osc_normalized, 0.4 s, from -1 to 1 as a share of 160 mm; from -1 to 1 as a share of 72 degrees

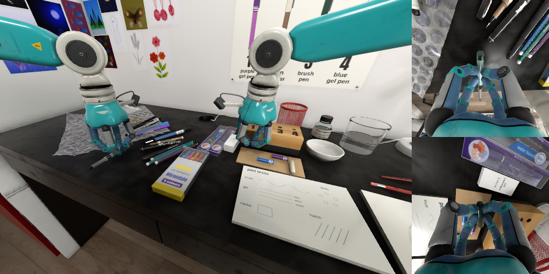R 520 -64 45, 16 1 -99, 68 -72 10, 13, tips 0 -13 118, 13 0 120, 0 14 120, -13 0 118. L 453 275 36, -1 0 -100, 47 -89 0, 8, tips 0 9 121, 12 0 122, 0 -12 122, -11 0 122. Camera 167 11 253, 86 11 -50, 12 -99 0

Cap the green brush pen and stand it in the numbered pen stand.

[0.003, 0.002, 0.112, -0.081, -0.218, 0.479, 1.00, 0.000, -0.007, 0.007, -0.006, 0.000, 0.000, 0.000, 0.000, 0.000, -0.006, 0.000, 0.006, -0.004, -0.068, 0.231, 0.005, 0.014, 0.331, 0.99, 0.000, 0.006, 0.006, 0.000, 0.000, 0.000, 0.000, 0.002, -0.007, 0.000, -0.006, -0.006]
